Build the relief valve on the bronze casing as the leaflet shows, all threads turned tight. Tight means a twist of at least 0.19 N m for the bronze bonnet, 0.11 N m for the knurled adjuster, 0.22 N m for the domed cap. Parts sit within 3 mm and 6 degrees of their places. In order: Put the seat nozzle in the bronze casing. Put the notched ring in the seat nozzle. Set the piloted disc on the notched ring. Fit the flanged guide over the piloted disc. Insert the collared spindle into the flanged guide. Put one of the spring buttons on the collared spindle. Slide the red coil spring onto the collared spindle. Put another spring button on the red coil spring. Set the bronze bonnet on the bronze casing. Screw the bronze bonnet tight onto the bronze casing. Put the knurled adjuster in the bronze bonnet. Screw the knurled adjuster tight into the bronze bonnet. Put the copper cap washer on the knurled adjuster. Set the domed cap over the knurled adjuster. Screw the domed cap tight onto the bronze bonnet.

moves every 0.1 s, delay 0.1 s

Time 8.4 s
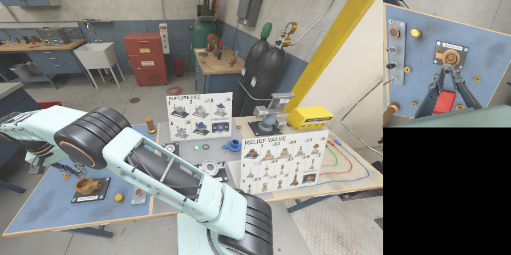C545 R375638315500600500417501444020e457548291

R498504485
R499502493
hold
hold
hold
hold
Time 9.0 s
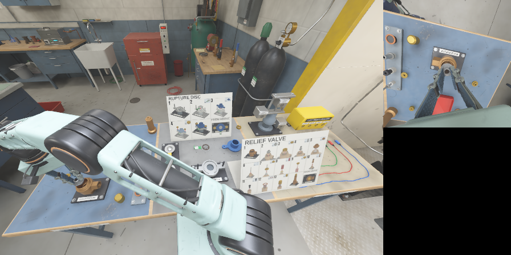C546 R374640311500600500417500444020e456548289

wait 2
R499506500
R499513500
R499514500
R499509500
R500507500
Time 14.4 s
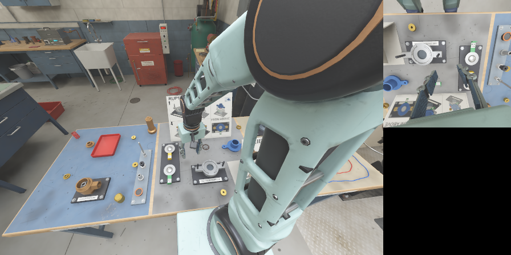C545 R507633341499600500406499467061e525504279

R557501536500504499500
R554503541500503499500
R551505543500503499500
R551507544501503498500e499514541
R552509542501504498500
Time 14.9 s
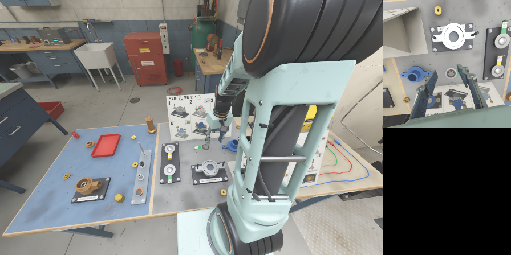C546 R536635362499600499404499473061e526508296

R554510540501504499500
R556512537501503500500
R557513534501503499500
R556515534501503499500
R553517537501504499500
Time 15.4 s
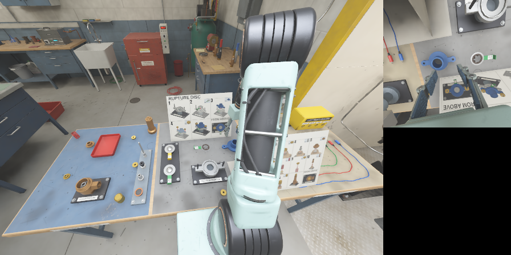C545 R567641381499600499402499479061e536520318

R549520541501504499500
R542524547501503499500
R533526550501503500500
R521526550502504499500
R510524546502503499500
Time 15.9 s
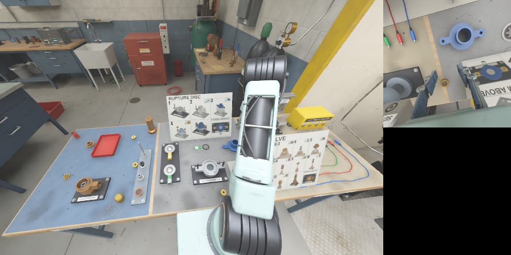C546 R588654405499600499401499486061e548544338

R501518538502503499500
R499514530
R498509520501501500500
R497506511501501500500
R498503506
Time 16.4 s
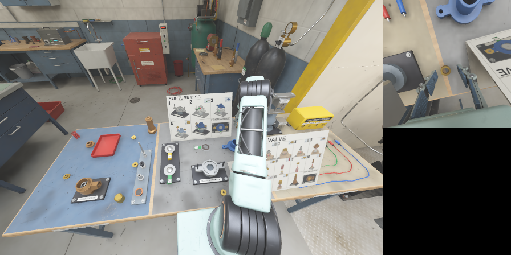C546 R588661419500600499401500489061e551560345

hold
hold
hold
hold
R504510503500500500492
R507519506
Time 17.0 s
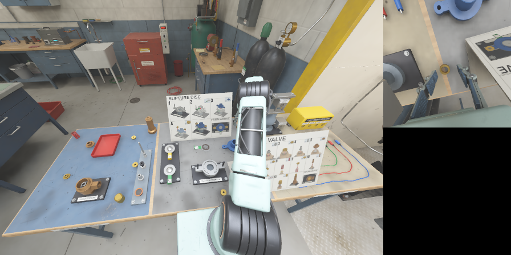C545 R589662420500600500401500489061e552561346

R507523505
R504518503
R501509501
hold
hold
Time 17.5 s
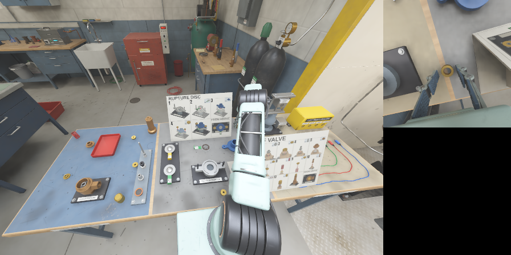C546 R590670421500600500401500489053e554568348

R500500500500500500472
hold
hold
hold
hold
hold
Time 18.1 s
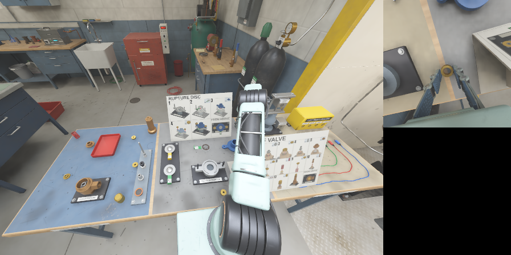C546 R590670421500600500401500489036e554568348

hold
hold
R500488498
R499475492
R495464478
R491462464e482443478
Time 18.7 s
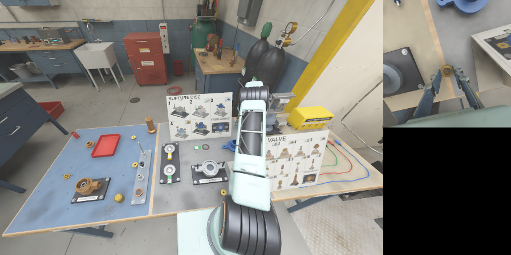C546 R590663419500600500401500489036e552557344

R484465453499499500500e478440471
R476471446499499500500e477442466
R467479446
R459485450
R449491456498499500500
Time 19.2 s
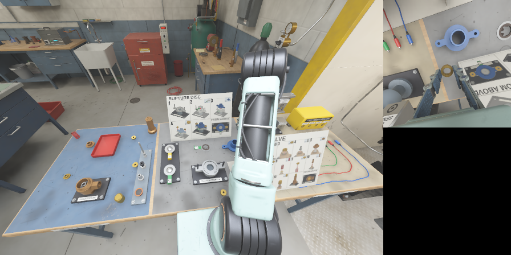C545 R577647393500600502401501488036e539527326

R444496462
R441500467
R438502471499499501500
R438502474
R437502475
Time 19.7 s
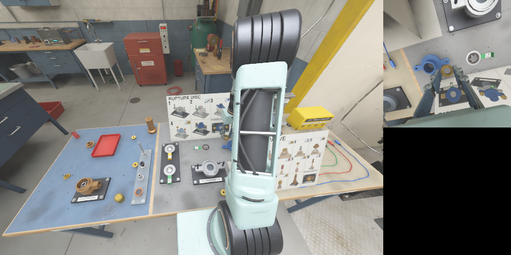C546 R546646374500600501401501487036e525516311

R437501476
R436500476499499501500
R437499475
R438498475
R437496475
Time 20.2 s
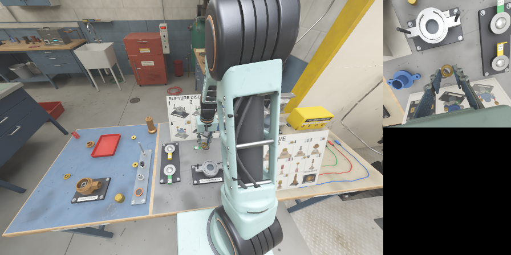C546 R512646360500600500401500486036e514511300

R438495475499499500500
R439494475e480499483
R439494475500499501500
R436494475
R437494477
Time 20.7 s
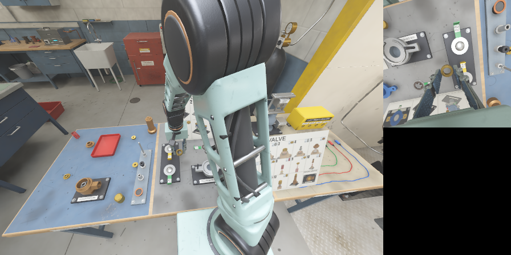C545 R478643347501600501401501485036e504511291

R437494477499499501500
R437495477
R437495477
R437495478500499500500
R437496478
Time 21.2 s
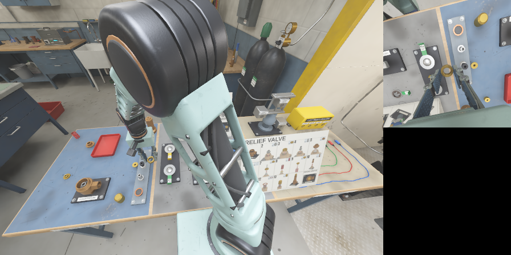C545 R443640335501600500401501484036e490516287

R436497478500499501500
R437498478
R436498478e467522492
R437500478
R437502477500499501500
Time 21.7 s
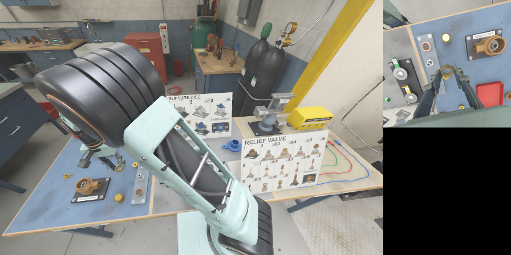C546 R408639323501600500402501483036e472527284

R441505479
R446506481
R455507485
R464507488
R477505492500499501500
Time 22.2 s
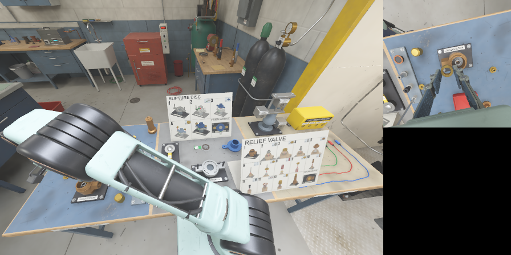C545 R380642313501600500402501482036e456546283

R486503496
R494501499
R498500500500500501500
hold
hold
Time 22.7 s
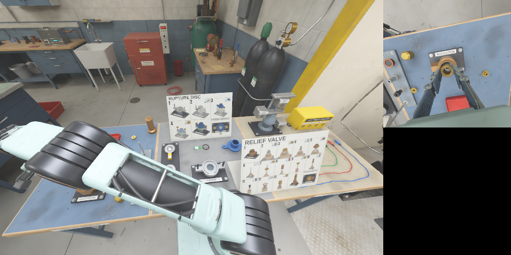C546 R374643311500600500402500481036e454549282

hold
hold
hold
R500505500
R500509500
R500509500
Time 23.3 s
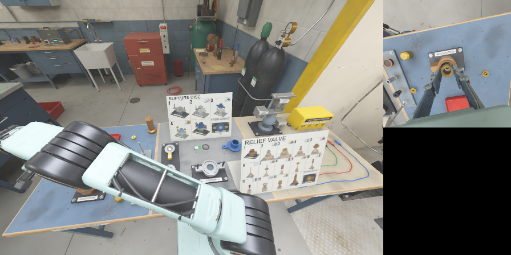C546 R374645311500600500402500481036e453550283

R500507500
R500506500
R500505500
R500503500
hold
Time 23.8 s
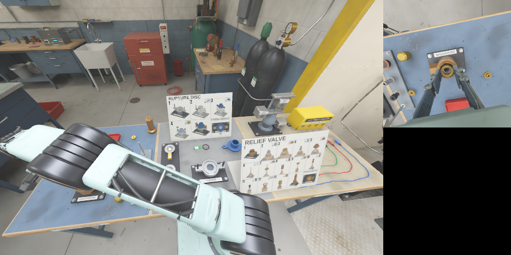C546 R374648311500600500402500481036e453551283

hold
hold
hold
R500500500500500500512
hold
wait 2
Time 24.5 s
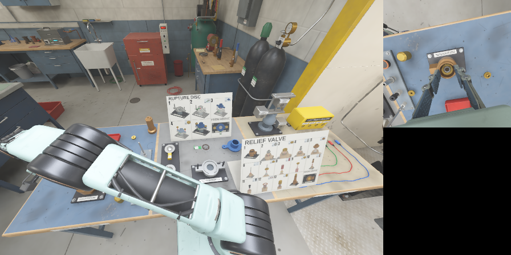C546 R374648311500600500402500481048e453551283

hold
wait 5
R501493500500499500500
R504486501500497500500
R514486503500496500500
R526490505500494500494
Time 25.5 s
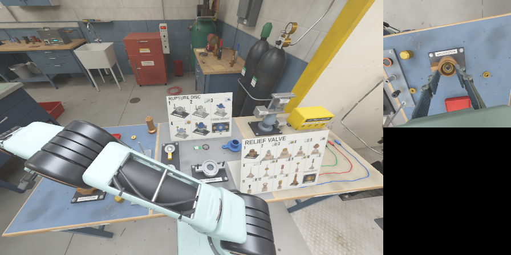C545 R377644312500600500403500477048e455547283

R538493508500493500500
R547494510500492500500
R550499511500492499500
R550503511500492499500
R551506511500492499500
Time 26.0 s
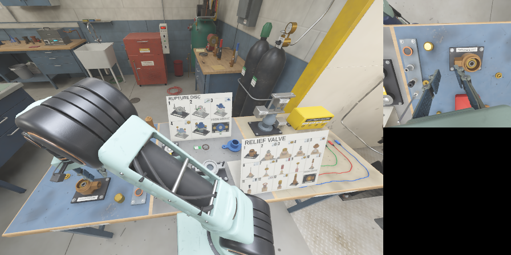C545 R401643317499600500407500463042e471529284

R550507510500492499500
R549509511500492499500
R547510511500492499500
R541509509499493499500e516490503
R534508507499495499500
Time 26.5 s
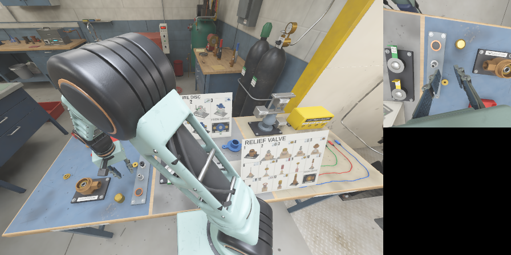C546 R427647322499600500413499450042e483519287

R524507506500497499500
R517505505500498499500
R508503502
R502501500
hold
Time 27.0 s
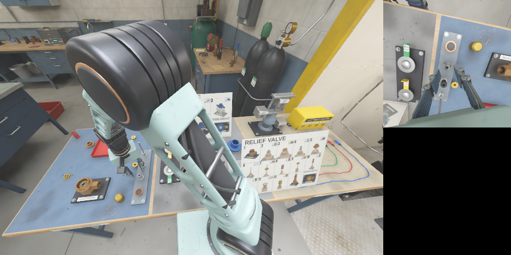C546 R434650324500600500415500447042e486518288

hold
hold
R500508500500500500492
R500516499
R500519499
R500518500
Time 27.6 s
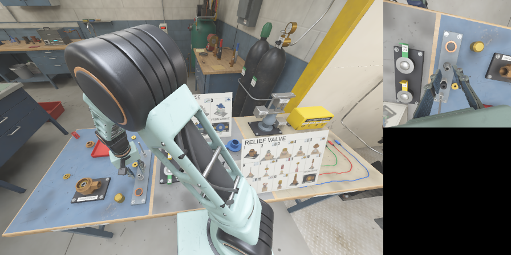C546 R434654323500600500415500447034e483520289

R501515500
R501513500
R500507499
hold
hold
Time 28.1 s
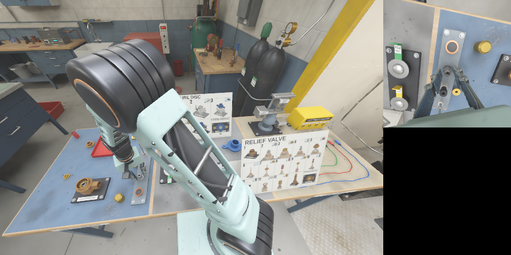C546 R435660323500600500415500447034e480523291

R500500500501500500474
hold
R500500500500500500500
hold
hold
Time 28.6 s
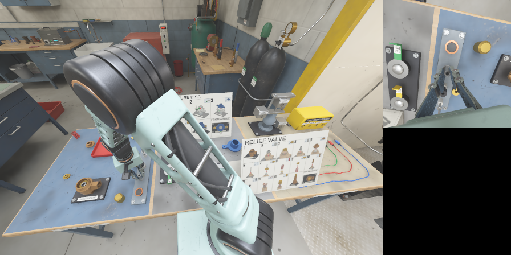C545 R435660323500600500415500447017e480523291

hold
hold
hold
R500492500
R500483500
R500476500
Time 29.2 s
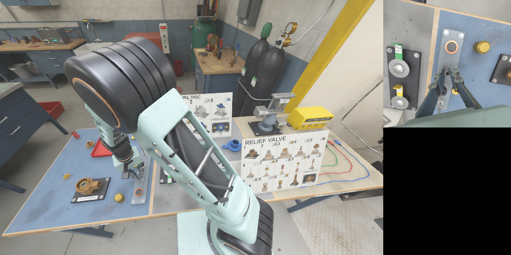C546 R435657323500600500415500447017e482521290

R500471500
R500462500
R500458500
R500461500
R500468500
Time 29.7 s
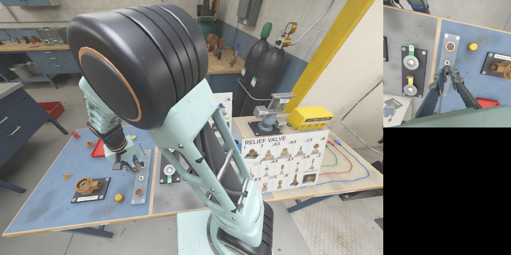C545 R434637323500600500415500447017e492514284

R500477500
R500483500
R500492500
hold
hold
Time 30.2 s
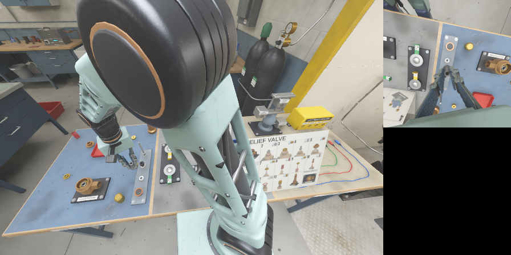C545 R435630323500600500415500447017e496512282

R500500500
hold
B499502500
B499505500
B500508500
B500511500
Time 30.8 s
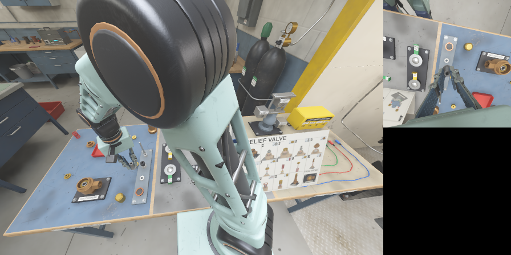C545 R435630323500600500415500447017e496512283

B499514500
B499517500
B499520500
B499523500
B498526500
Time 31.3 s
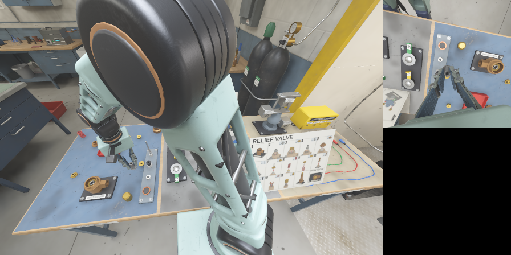C546 R435630323500600500415500447017e495512282

B498528500
B498530500
B499532500
B499534500
B498536500
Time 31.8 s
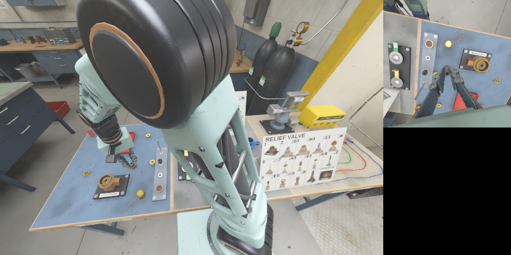C546 R435630323500600500415500447017e496512282

B498537500
B498538500
B498539500
B498539500
B498539501
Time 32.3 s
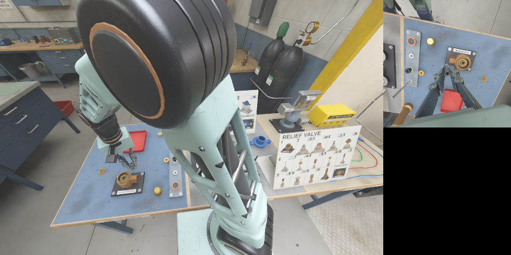C545 R435630323500600500415500447017e496512283

B498540501
B498539500
B498538500
B498537500
B498536500
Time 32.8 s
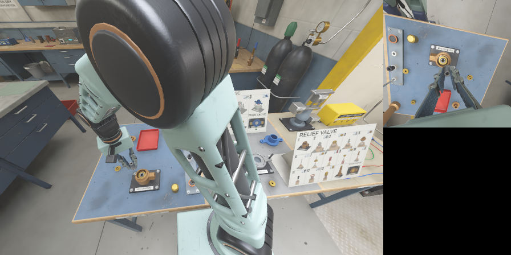C546 R435630323500600500415500447017e495512282

B498535500
B498534500
B498531500
B498529500
B499526500
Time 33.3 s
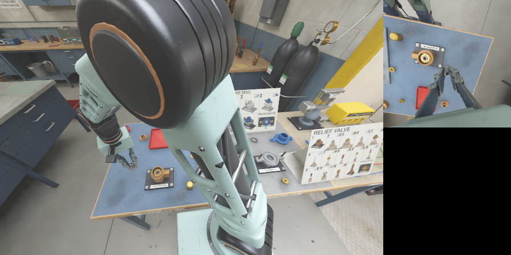C546 R435630323500600500415500447017e496512282

B499524500
B499522500
B499519500
B499516500
B499513500
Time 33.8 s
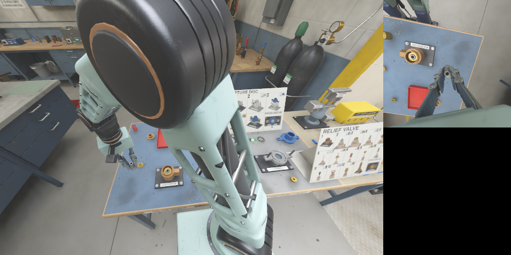C546 R435630323500600500415500447017e496512282

B499510500
B500506500
hold
hold
hold
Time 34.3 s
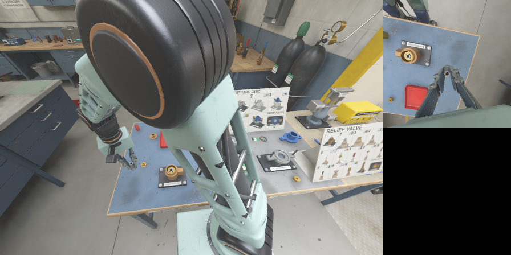C546 R435630323500600500415500447017e495512282

hold
R511502501
R525505503
R538507506
R547509507
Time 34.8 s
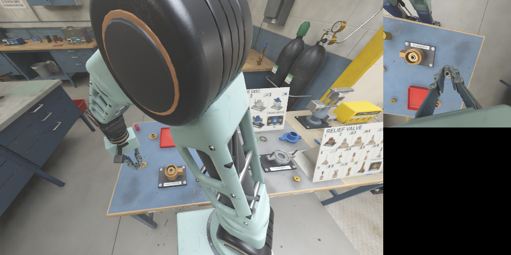C545 R444632325500600500415500447017e501509282

R551510506
R552510506
R547510506
R539509505
R528507503
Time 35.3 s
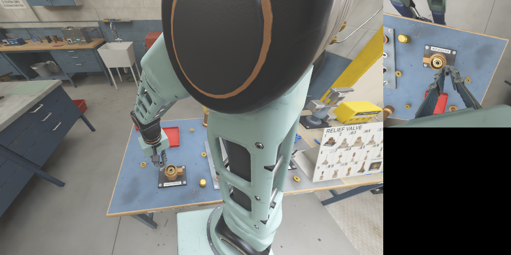C546 R470637328500600500415500447017e511506280

R519504503
R510502501
hold
R500500500
hold
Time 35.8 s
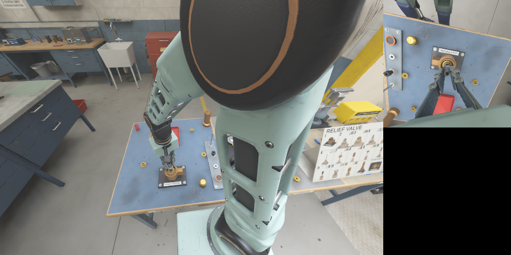C545 R475639328500600500415500447017e513506280

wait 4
R500499500
R500499501
hold
hold
hold
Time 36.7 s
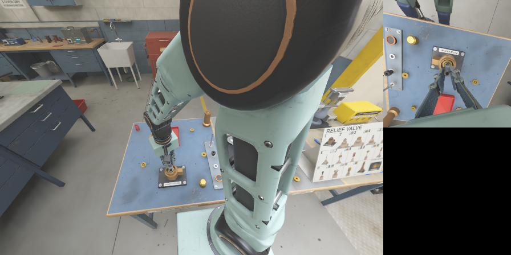C546 R475639328500600500415500447017e513506280

R501506498
R501511497
R501511498
R501508499
R500507500
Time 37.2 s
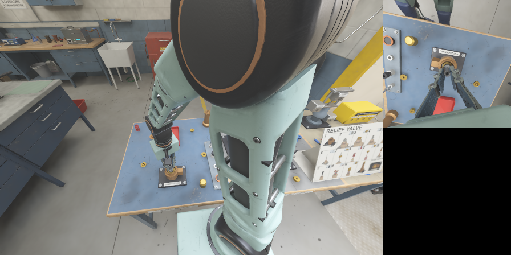C545 R475643328500600500415500447017e511507282

R500506500
R500506500
R500507500
R500505500
hold
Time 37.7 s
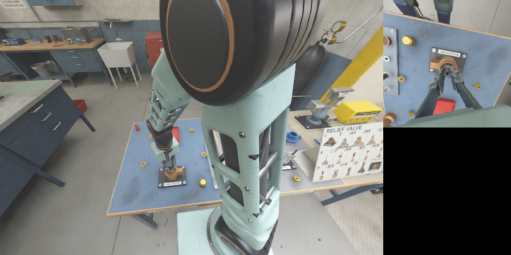C545 R475646328500600500415500447017e509507284

hold
R500502500500500500512
hold
R500501500
hold
hold
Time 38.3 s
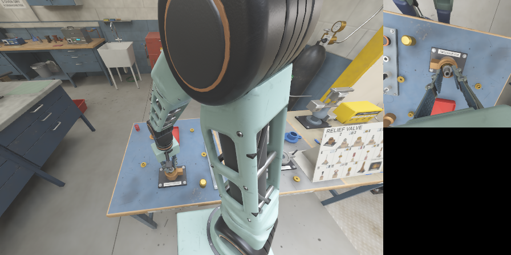C546 R475647328500600500415500447029e509508284

hold
R500490500
R500481501500500500523
R499481503500498500500
R496487507500497500500
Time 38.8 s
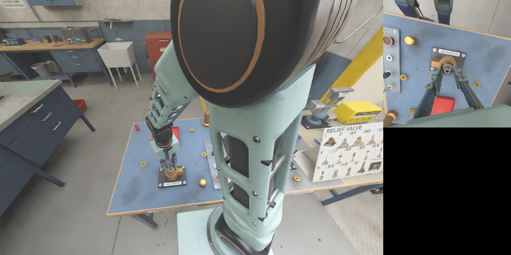C545 R475640328500600500416500446042e512506282

R490496516500495500500
R484503526500493500500
R479508535500491500500
R476509542500490500500
R475508544500490500500
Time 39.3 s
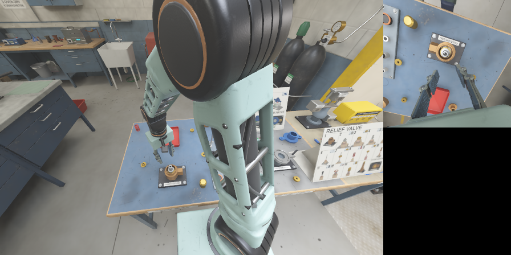C546 R466642343500600500424500435052e504511292

R474507545500490500500e475521529
R474507543501490501500
R474507543501490501500
R475507544501491501500
R475508545501490501500
